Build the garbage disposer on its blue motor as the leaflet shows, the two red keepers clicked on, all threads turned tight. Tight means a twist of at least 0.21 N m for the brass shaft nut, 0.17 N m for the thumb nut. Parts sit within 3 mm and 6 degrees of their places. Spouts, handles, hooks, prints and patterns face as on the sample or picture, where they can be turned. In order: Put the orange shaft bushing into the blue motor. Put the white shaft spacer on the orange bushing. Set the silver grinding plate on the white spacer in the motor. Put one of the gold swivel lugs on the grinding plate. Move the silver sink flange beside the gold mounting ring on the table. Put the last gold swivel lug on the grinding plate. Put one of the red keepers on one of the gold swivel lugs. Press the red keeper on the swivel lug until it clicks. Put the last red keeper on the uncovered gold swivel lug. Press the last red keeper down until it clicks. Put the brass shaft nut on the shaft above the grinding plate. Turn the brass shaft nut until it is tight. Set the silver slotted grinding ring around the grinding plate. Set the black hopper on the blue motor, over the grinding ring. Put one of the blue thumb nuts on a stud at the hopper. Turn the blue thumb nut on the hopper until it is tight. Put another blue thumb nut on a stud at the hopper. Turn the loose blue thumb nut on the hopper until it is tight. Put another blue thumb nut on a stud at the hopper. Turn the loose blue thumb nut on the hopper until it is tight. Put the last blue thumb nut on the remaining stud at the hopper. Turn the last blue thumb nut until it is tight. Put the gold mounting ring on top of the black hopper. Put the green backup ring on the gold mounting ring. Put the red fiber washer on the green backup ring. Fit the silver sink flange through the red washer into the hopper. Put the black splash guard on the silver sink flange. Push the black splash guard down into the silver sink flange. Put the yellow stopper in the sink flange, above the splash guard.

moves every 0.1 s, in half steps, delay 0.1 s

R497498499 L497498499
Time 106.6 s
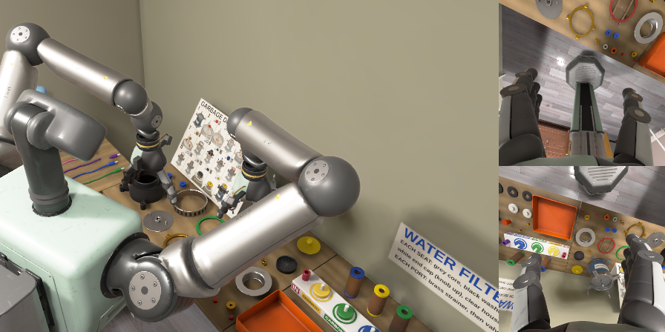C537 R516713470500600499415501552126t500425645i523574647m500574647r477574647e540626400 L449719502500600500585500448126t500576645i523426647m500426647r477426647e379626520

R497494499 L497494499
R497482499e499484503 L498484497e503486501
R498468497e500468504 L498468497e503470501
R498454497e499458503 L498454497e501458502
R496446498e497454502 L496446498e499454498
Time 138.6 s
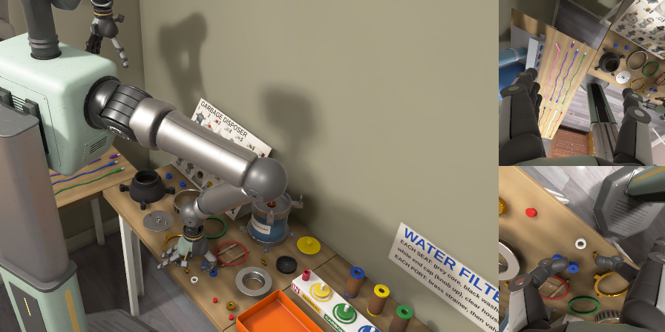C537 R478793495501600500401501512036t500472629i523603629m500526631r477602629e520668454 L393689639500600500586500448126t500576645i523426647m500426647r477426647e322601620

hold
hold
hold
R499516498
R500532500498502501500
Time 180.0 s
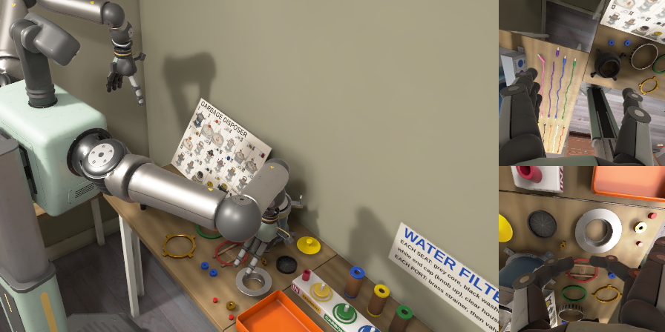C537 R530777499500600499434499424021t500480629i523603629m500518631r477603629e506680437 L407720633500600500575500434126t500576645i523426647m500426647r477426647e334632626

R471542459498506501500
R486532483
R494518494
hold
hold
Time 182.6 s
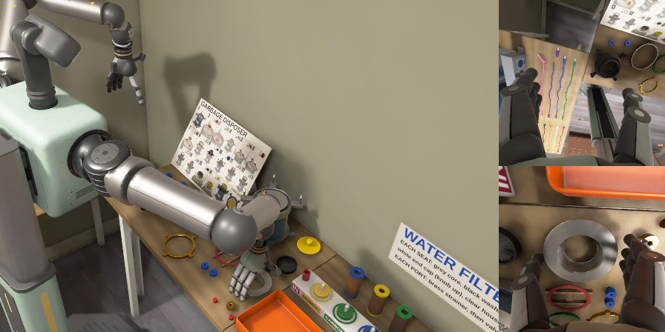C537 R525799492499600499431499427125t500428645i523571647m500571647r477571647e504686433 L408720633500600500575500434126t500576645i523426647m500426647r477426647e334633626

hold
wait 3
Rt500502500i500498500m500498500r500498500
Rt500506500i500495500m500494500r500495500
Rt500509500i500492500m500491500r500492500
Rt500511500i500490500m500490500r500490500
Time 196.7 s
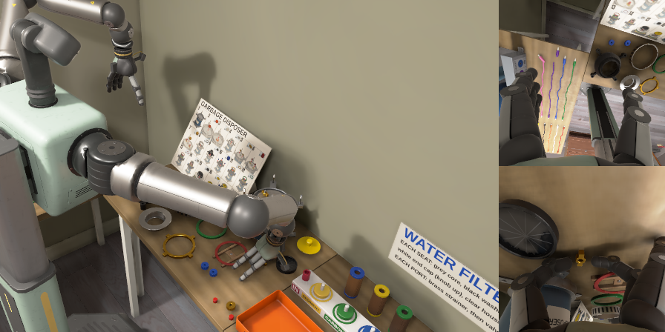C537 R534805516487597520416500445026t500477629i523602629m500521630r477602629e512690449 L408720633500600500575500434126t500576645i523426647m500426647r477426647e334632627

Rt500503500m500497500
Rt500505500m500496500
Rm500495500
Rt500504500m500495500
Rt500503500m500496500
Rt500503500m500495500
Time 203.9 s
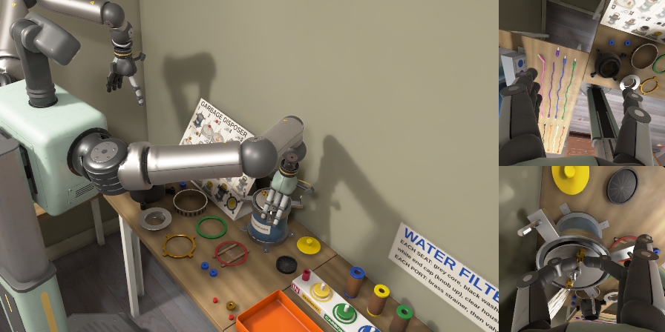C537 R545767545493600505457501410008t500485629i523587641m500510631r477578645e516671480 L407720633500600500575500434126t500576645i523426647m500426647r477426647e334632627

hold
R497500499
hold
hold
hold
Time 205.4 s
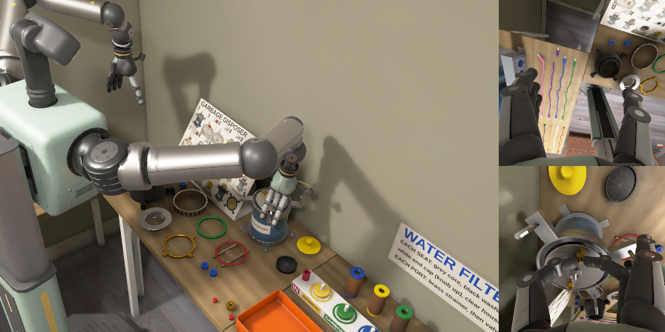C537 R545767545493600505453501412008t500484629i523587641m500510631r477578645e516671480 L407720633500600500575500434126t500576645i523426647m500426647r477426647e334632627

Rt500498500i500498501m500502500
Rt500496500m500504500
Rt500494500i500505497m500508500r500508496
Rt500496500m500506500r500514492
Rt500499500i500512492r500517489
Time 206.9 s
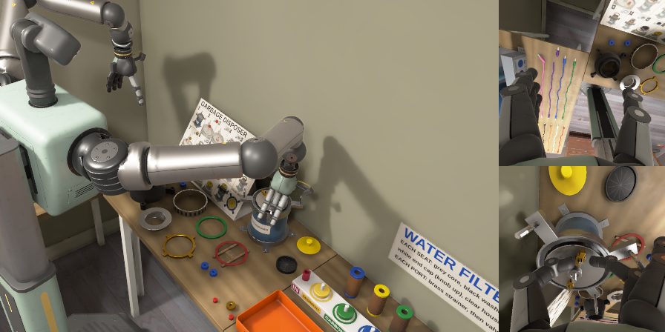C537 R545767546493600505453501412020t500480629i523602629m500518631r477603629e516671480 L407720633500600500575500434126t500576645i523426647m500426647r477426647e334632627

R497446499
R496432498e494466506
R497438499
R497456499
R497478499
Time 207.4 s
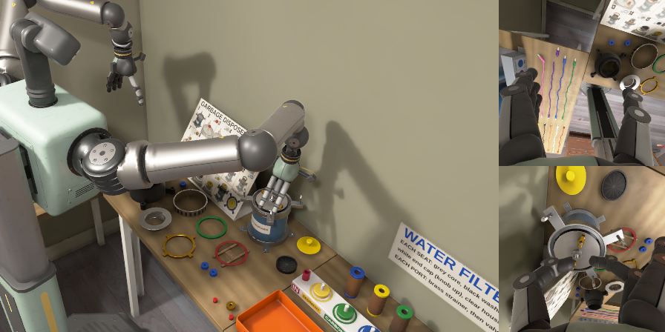C537 R545753546493600505453502412020t500480629i523602629m500518631r477603629e515665478 L407720633500600500575500434126t500576645i523426647m500426647r477426647e334632627

hold
hold
hold
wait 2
R496498498
hold
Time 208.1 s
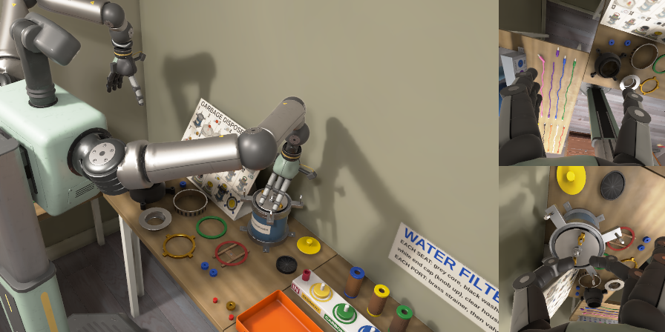C537 R545751546493600505453501412020t500480629i523602629m500518631r477603629e515664479 L407720633500600500575500434126t500576645i523426647m500426647r477426647e334632627

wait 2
Rt500498502m500502502
Rt500487512m500514511
Rt500468518m500534517
Rt500454515m500543514
Rt500459507m500538506
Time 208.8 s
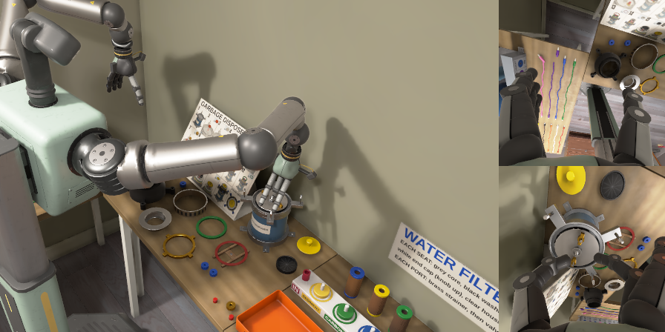C537 R545751545493600505453501412045t500469640i523602629m500532642r477603629e515664478 L407720633500600500575500434126t500576645i523426647m500426647r477426647e334632627

Rt500471499
Rt500485497m500514498
hold
Rt500496499
R493494493t500502499m500497499
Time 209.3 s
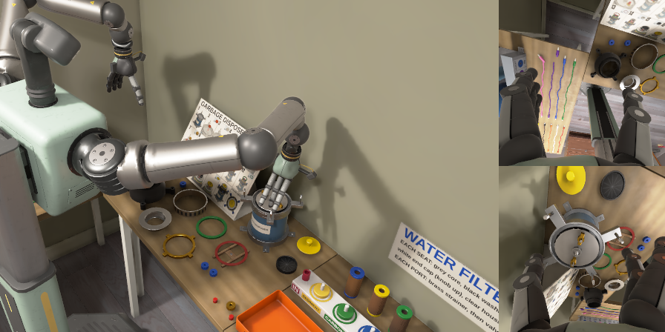C537 R545751545493600505453501412126t500426646i523602629m500572647r477603629e515664478 L407720633500600500575500434126t500576645i523426647m500426647r477426647e334632627

R485484484t500506500m500492500e496484486
R468476468t500510499m500490499e492478462
R446472449500498500500t500510499m500490500e491488439
R430480436499494498500t500509499m500490499e491502427
R422490431498488497500t500508500m500489500
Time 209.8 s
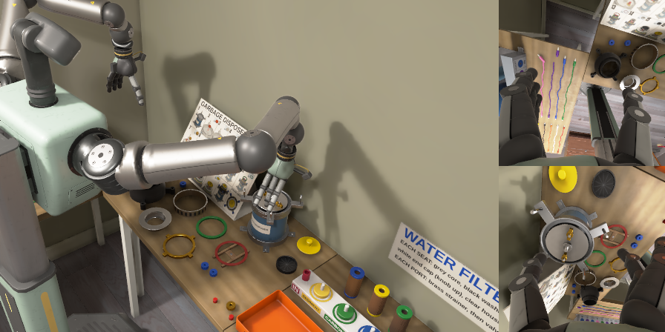C537 R539748539493600505453501412110t500434645i523602629m500562647r477603629e514661469 L407720634500600500575500434126t500576645i523426647m500426647r477426647e334632627

R419510438495484496500t500507500m500489500
R419536445495482496500t500506500m500489500
R429558456495482496500t500507499m500488500
R440576462497482495500t500507499m500488500
R452584462497484495500t500508499m500488500
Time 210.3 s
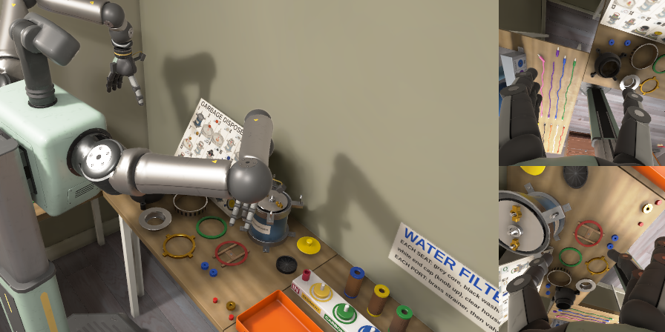C537 R517756523497600501468500405081t500446645i523602629m500544646r477603629e511669450 L407720633500600500575500434126t500576645i523426647m500426647r477426647e334632627

R459586451498484497500t500509500m500488500
R464576437498488497500t500509500m500488500
R466564425t500510500m500488500
R465552413t500509500m500489500
R464540407t500510500m500495500
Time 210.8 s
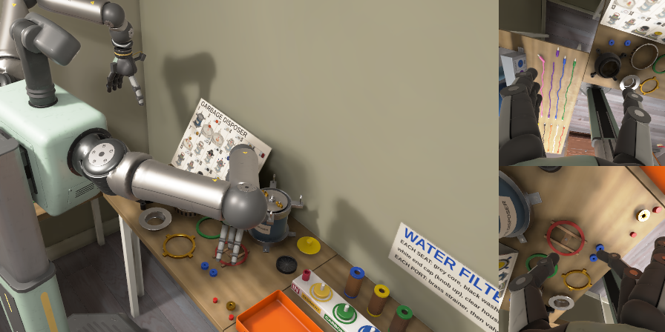C537 R508775509500600499478499403055t500456645i523602629m500529647r477603629e508678441 L408720633500600500575500434126t500576645i523426647m500426647r477426647e334632627

R464532404t500510500m500496500
R466526403t500512500e424528408 Le506502501
R466526407t500512500m500498500e427506421
R469526411t500505500e431490433
R478526436t500502499i500499501m500493498r500499501e451486453
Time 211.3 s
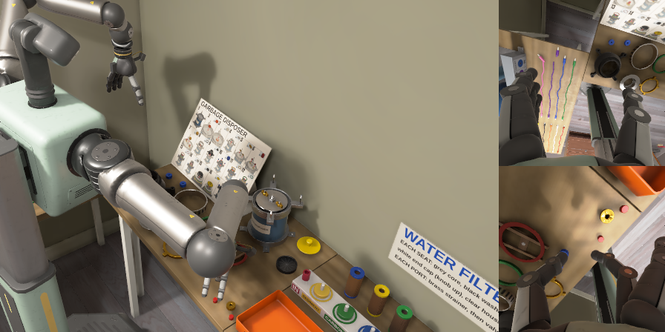C537 R499784484500600500478500403034t500470645i523602629m500522647r477603629e491688417 L407720633500600500575500434126t500576645i523426647m500426647r477426647e334633627

R488526470t500501500i500501500m500499500r500500499e484490486
R493522490t500505500
R499510498t500504500m500503501
Rt500502500m500501500r500502498
Rt500503499i500499500m500494498r500502498
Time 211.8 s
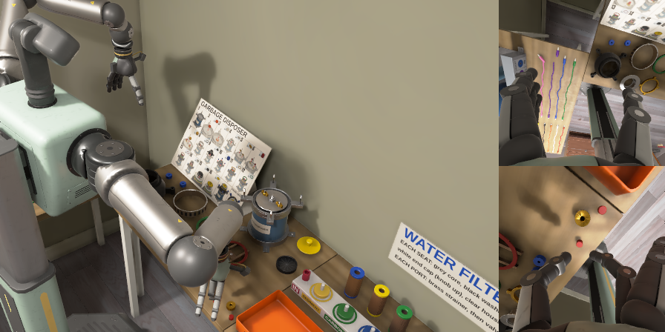C537 R496790475500600499478499403027t500475645i523602630m500520646r477599632e484686411 L408720633500600500575500434126t500576645i523426647m500426647r477426647e334632627

R496498500t500501500i500501499m500501500r500504497
Rt500501500m500498500
Rm500503501
Rt500501501i500504497
hold
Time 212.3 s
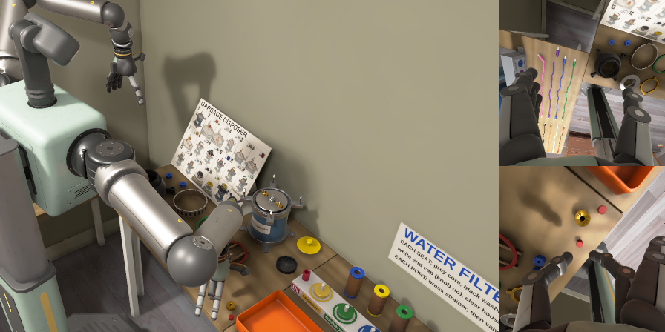C537 R496790475500600499478499403025t500477644i523600631m500519646r477602630e484686411 L407720633500600500575500434126t500576645i523426647m500426647r477426647e334632627

R498498501i500502498
hold
hold
hold
R498514501
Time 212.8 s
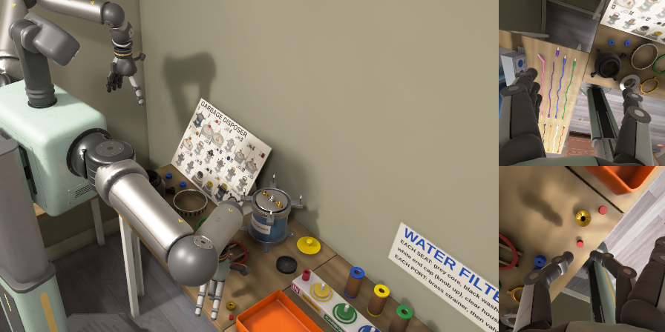C537 R496790475500600499478499403025t500477645i523603629m500520646r477603629e485686411 L407720633500600500575500434126t500576645i523426647m500426647r477426647e334632627

R497530502502500499500
R497538502
R498540501
R498534501502502499500
R498526501
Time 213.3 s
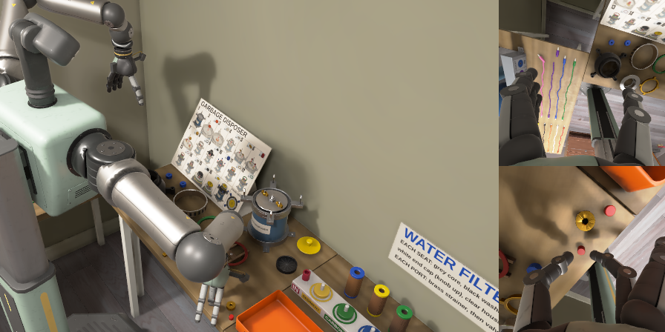C537 R496800476500600500477500403025t500477645i523603629m500520646r477603629e489686415 L408720633500600500575500434126t500576645i523426647m500426647r477426647e334632627

R497512499
hold
R497498499
hold
Rt500503499m500499500
Rt500506499m500496500
hold
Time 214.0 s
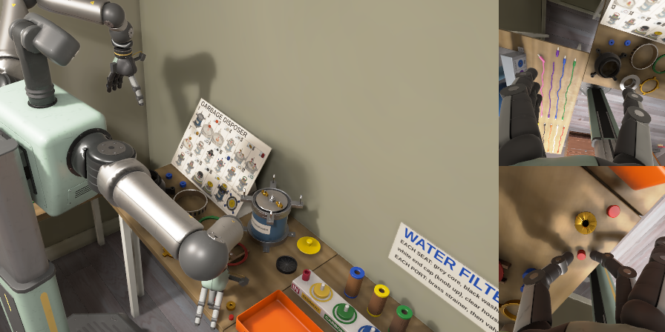C537 R496802476500600500477500403024t500478645i523603629m500520646r477603629e489686415 L407720633500600500575500434126t500576645i523426647m500426647r477426647e334632627

Rt500505500m500496500
Rt500504500m500496500
Rt500504500m500496500
Rt500504500m500496500
Rt500504500m500495500
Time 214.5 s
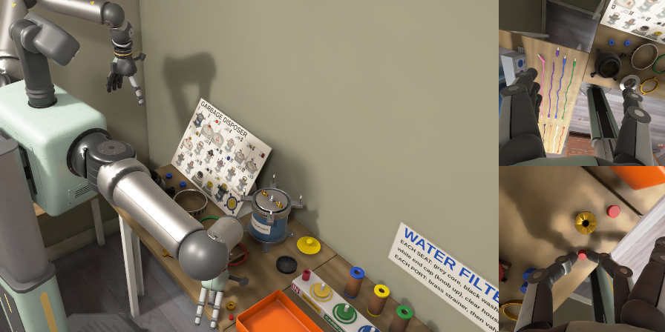C537 R496802476500600500477501403013t500484645i523603629m500515646r477603629e489686415 L407720633500600500575500434126t500576645i523426647m500426647r477426647e334632627

Rt500503499i500499501m500495498r500499501
Rt500506497i500494505m500489495r500496504
Rt500509495m500484492r500494505
Ri500494505m500485493r500493506
Rt500510496i500494505m500485494r500492506
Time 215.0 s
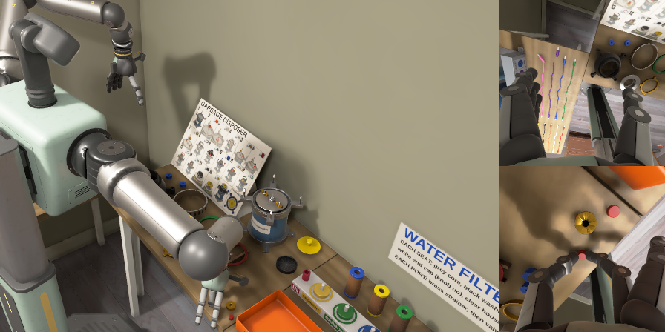C537 R496802476500600500477501403009t500486644i523598633m500512646r477597634e489686415 L407720633500600500575500434126t500576645i523426647m500426647r477426647e334632627

Ri500494505r500494504
Ri500493505
R497496499i500494504r500495503
R497482499r500494504
R498466501i500496503r500494504
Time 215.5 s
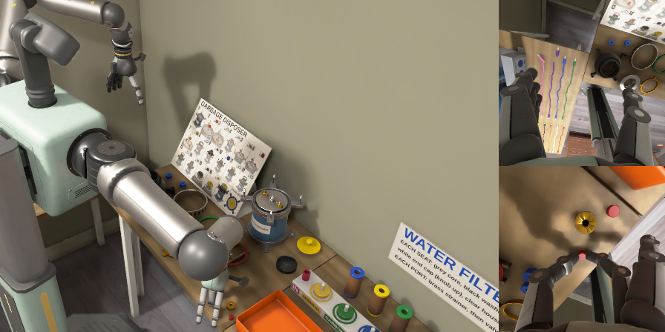C537 R496801476500600500477500403009t500486644i523589640m500513646r477589640e489686415 L408720633500600500575500434126t500576645i523426647m500426647r477426647e334632627

R502456511i500496503
R509454525i500497502r500499500
R518454550i500501499
R528452573498498501500
R535450587498492501500r500497501
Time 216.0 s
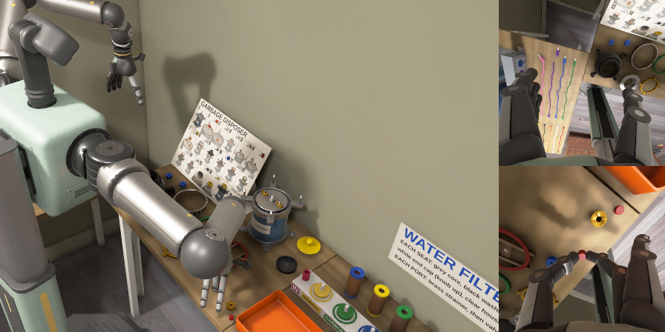C537 R499790484500600501477501403009t500486644i523585643m500513646r477584642e490686416 L407720633500600500575500434126t500576645i523426647m500426647r477426647e334632627

R537450590500484500500
R538448588500480500500r500495502
R537444583500478500500
R536438582500476500500e543478574
R537432579500476500500e537470576
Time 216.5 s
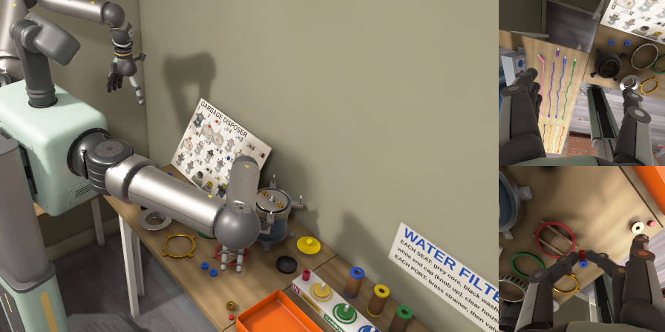C537 R510776507500600500493500400009t500486644i523584643m500513646r477579644e506685436 L408720633500600500575500434126t500576645i523426647m500426647r477426647e334632627

R536426570499478498500e530458569
R535420565501476497500e522448567
R533416562502476499500e515436560
R533422562500478500500e511432569
R536444574500478500500e508430583
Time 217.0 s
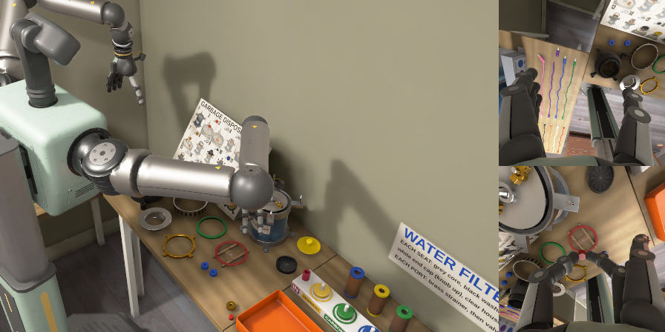C537 R520755526500600500515500401009t500486644i523584643m500513646r477579644e513673453 L407720633500600500575500434126t500576645i523426647m500426647r477426647e334632627

R536468589500478500500e505434599
R538490597500486500500e502452610
R537508598
R530520588
R524526570
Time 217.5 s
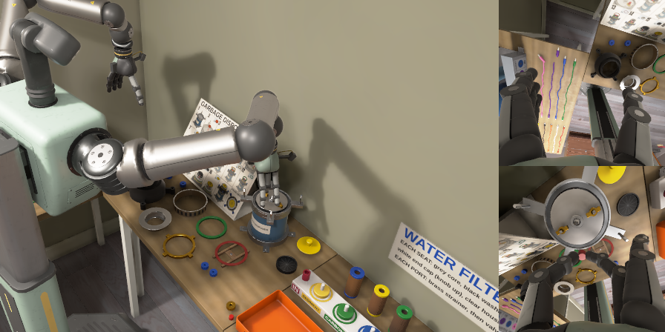C537 R531751551500600499527500404009t500486644i523584643m500513646r477579644e514659479 L407720634500600500575500434126t500576645i523426647m500426647r477426647e334632627

R514526543
R506524520
R500514504
hold
hold
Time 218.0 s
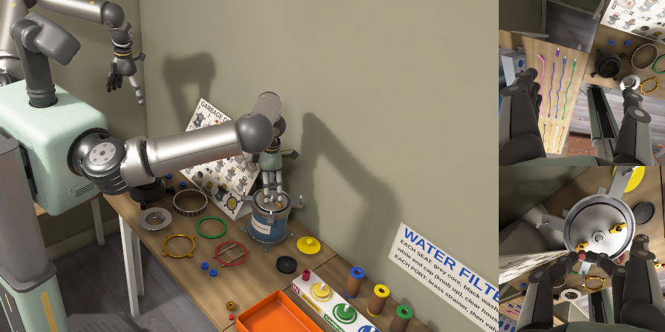C537 R534757559500600500527500404009t500486644i523584643m500513646r477579644e514662492 L407720633500600500575500434126t500576645i523426647m500426647r477426647e334632627

hold
R498498501
R498502501499500498500
R498506501
R500510500498500497500
R500510500
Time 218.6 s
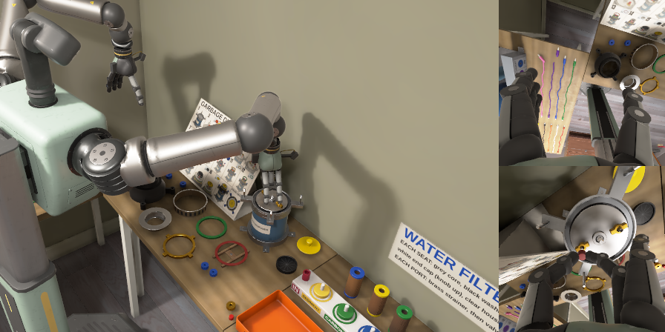C537 R534758560501600500527499404009t500486644i523584643m500513646r477579644e514662492 L407720633500600500575500434126t500576645i523426647m500426647r477426647e334632627

R497508499497500499500
R499508498
R499508498
R499508498
R497504499
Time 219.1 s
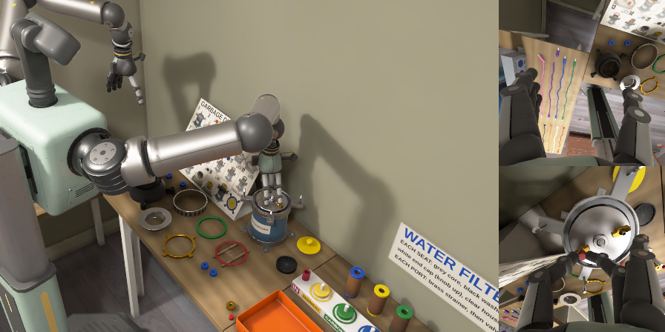C537 R534761560502600498527497404009t500486644i523584643m500513646r477579644e513663494 L407720633500600500575500434126t500576645i523426647m500426647r477426647e334632627

hold
hold
hold
hold
R498500497
hold
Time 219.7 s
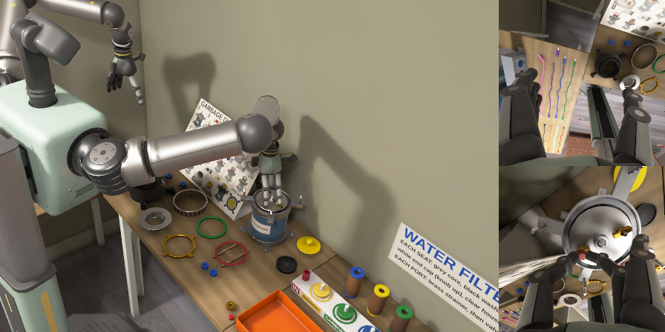C537 R534762560502600498527497404009t500486644i523584643m500513646r477579644e514663495 L407720633500600500575500434126t500576645i523426647m500426647r477426647e334632627

R498498497
hold
hold
Rt500507497i500504498m500488495r500499501
Rt500502499i500501499m500496498r500499500
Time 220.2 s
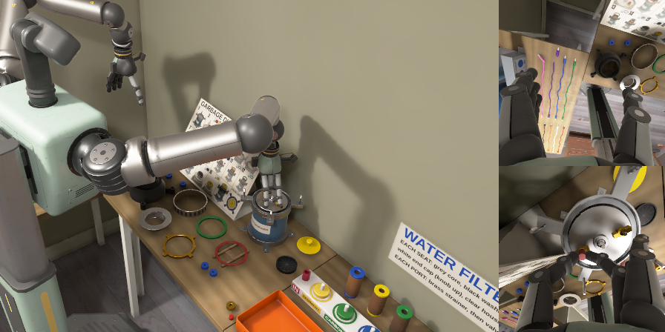C537 R534762560502600498527497404009t500486644i523584643m500513646r477579644e514663494 L407720633500600500575500434126t500576645i523426647m500426647r477426647e334632627

Rt500499500i500499500m500501500r500500499
Ri500499501r500501500
Rt500499500i500497502m500501500r500501500
Rt500499500
Rt500497500i500503498m500503500r500504498
Rt500496500
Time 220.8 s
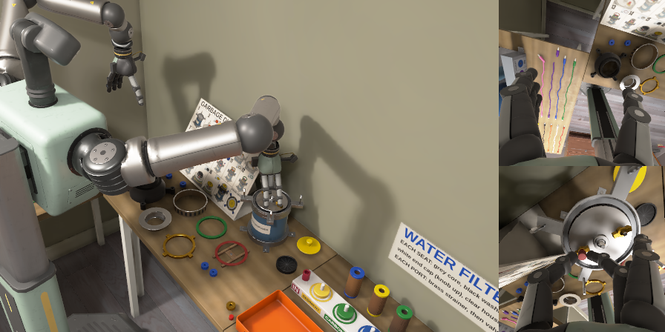C537 R534762560502600498527497404013t500485644i523583644m500515646r477579644e514663494 L407720633500600500575500434126t500576645i523426647m500426647r477426647e334632627

Rt500497500i500506496r500505497
Ri500510493r500511493
R497496499i500511492r500515491
R498484497i500511492r500515490
R497474495i500509493r500510493
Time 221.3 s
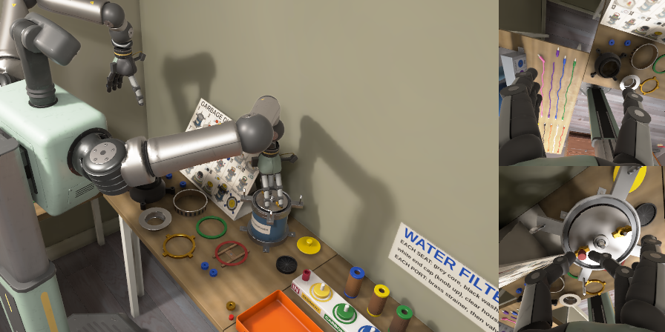C537 R534761560502600498527497404019t500481644i523593637m500517646r477591638e514663494 L407720633500600500575500434126t500576645i523426647m500426647r477426647e334632627

R498478497i500506495r500505496
hold
Rt500499500i500502498r500503497
hold
Rt500501500m500499500
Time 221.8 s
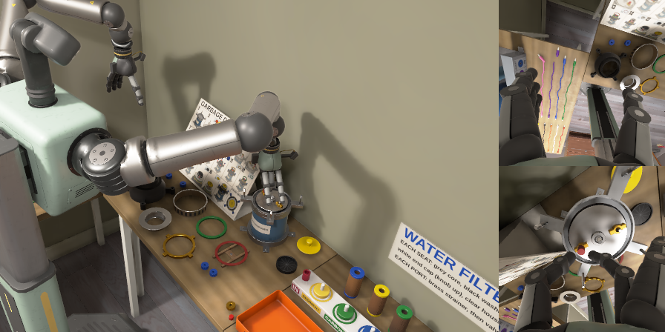C537 R534758559502600498527497404019t500481644i523601631m500518646r477600631e513662493 L407720633500600500575500434126t500576645i523426647m500426647r477426647e334632627

Rt500504500m500495500
hold
Rm500495500
Rt500504500m500495500
Rm500495500
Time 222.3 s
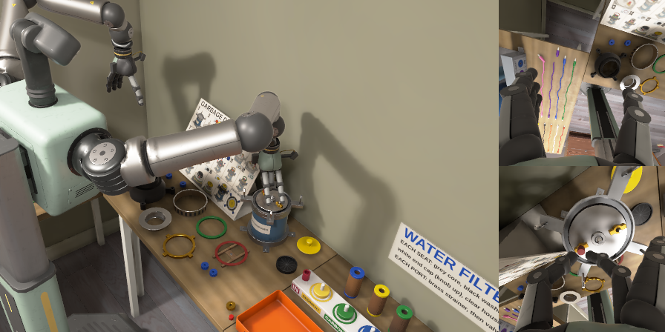C537 R534758559502600498527497404011t500484644i523600631m500513647r477599632e513662493 L407720633500600500575500434126t500576645i523426647m500426647r477426647e334632627

Rt500504501m500495500
Rt500504501m500495500
Rt500504500m500495500
Rt500505500
Rt500505500
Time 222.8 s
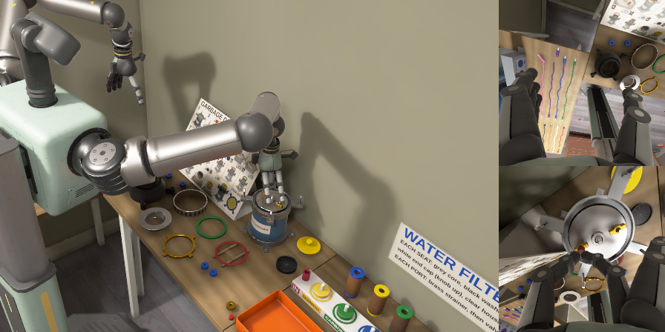C537 R534758559502600498527497404000t500489645i523600631m500506647r477599632e513662493 L407720633500600500575500434126t500576645i523426647m500426647r477426647e334632627

R497504499497500495500t500504499i500502498m500495498r500503498
R496510500492500491500t500507497i500499501m500488495r500500499
R496514500493500493500t500504498i500496503m500493497r500497503
R497518499t500505498m500492497r500495504
R498522497t500509496i500496503m500486494r500494505
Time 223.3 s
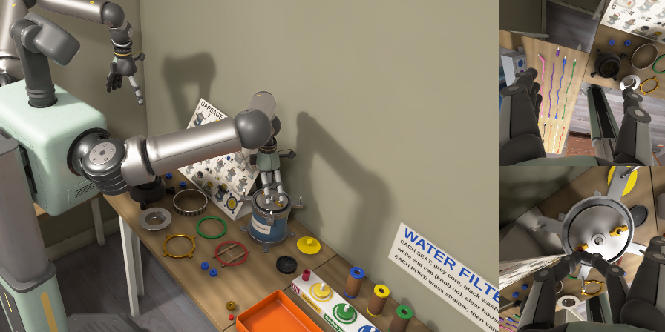C537 R534759560506600494527492404000t500491645i523598634m500504646r477599632e513662497 L407720633500600500575500434126t500576645i523426647m500426647r477426647e334632627

R500526496t500511495i500494505m500483492r500494505
R500526496i500493505r500493505
Ri500493505r500493504
R501524494r500496503
Ri500495503r500495503
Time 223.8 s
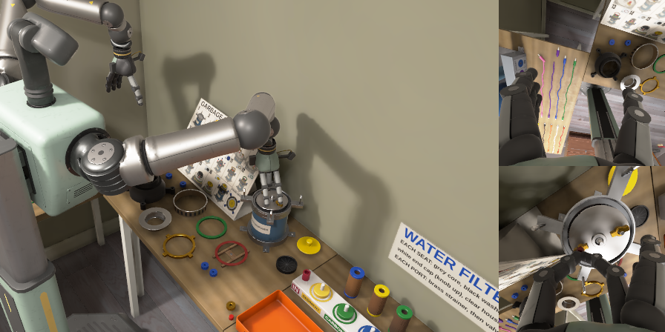C537 R534760560507600494527493404000t500491645i523590639m500503645r477588640e513663497 L407720633500600500575500434126t500576645i523426647m500426647r477426647e334632627

R501520494m500485494r500494503
R501506494t500505497i500502499m500493497r500499500
R500488493t500494499i500510493m500507500r500510493
R496472486498504501500t500487500i500514489m500516501r500513491
R488460474501510502500t500487500m500516501r500513491
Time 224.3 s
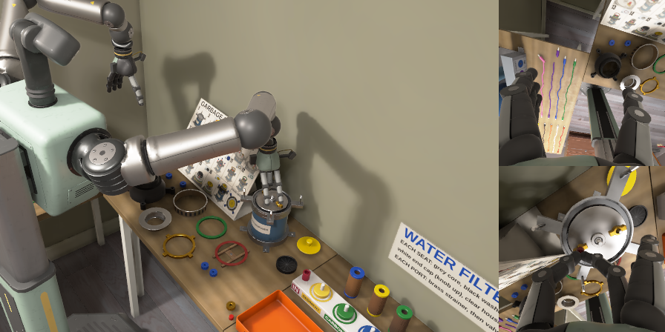C537 R534759559506600493526492404000t500489644i523592638m500506645r477590639e513662497 L408720634500600500575500434126t500576645i523426647m500426647r477426647e334633627

R475454447501520502500t500490501i500509492r500510492e501474450
R464454426501530502500i500507494m500506501e498464430
R454462413501536502500e497474414
R446476409501538502500i500505495r500502498e499496406
R441498412501538502500e499516410
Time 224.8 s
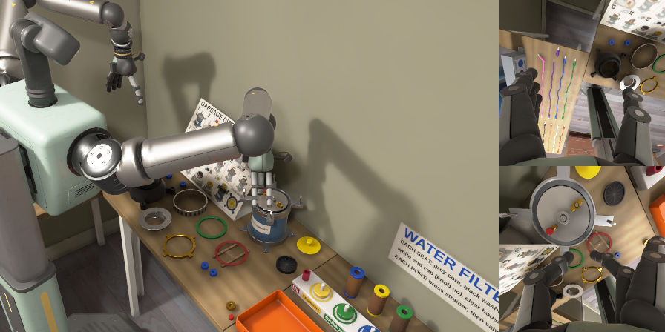C537 R526748542504600494502494400025t500478645i523599633m500521647r477602630e513655480 L407720633500600500575500434126t500576645i523426647m500426647r477426647e334632627

R435518418501538502500
R438548430501538502500
R450570442501538502500
R462584441501540502500
R474582434503538501500i500504496
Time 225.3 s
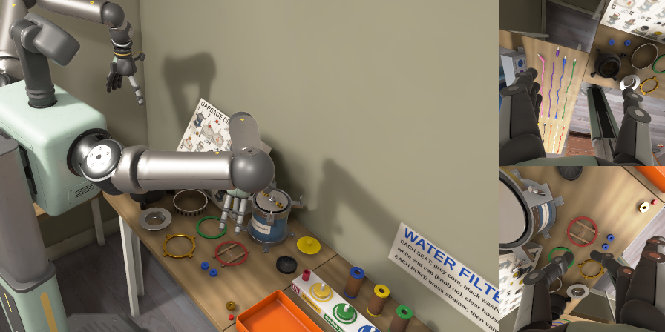C537 R510762521501600495463496407025t500478645i523598633m500521647r477603629e512667456 L407720633500600500575500434126t500576645i523426647m500426647r477426647e334632627

R484574420503538501500
R492560410503538501500i500506494
R494550402503538501500
R495542396502540499500
R498534394502540499500i500504496e429554398
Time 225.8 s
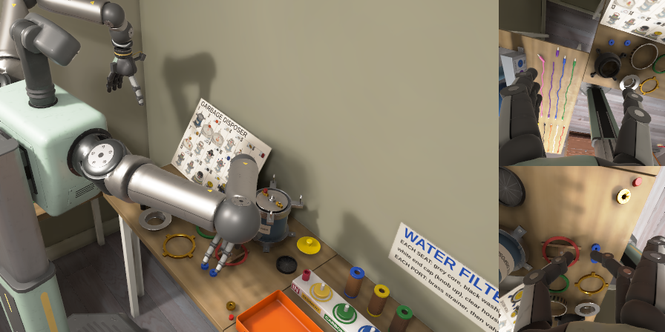C537 R508777500499600498436498424025t500478645i523599632m500521647r477603629e506681436 L407720633500600500575500434126t500576645i523426647m500426647r477426647e334632627

R499528391502538499500e420532406
R499524391502538499500e417506416
R500522393501538497500e420488428
R501522402501534497500e431476445
R501524416501528497500i500504496e442480459
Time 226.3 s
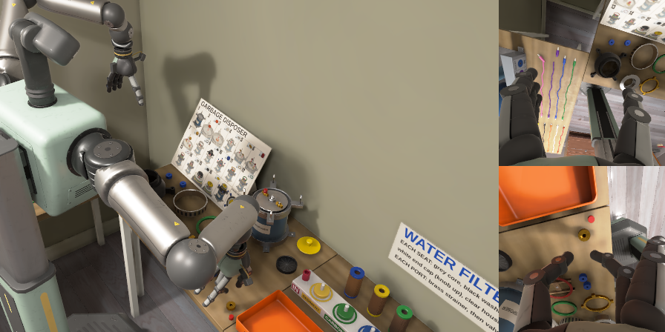C537 R508785471500600500413500451025t500478645i523598633m500521647r477603629e484687410 L407720633500600500575500434126t500576645i523426647m500426647r477426647e334632627

R500524448502518499500e467494478 Le503502501
R499526477500508500500e491500494
R498516494e504502502
Ri500504496
hold
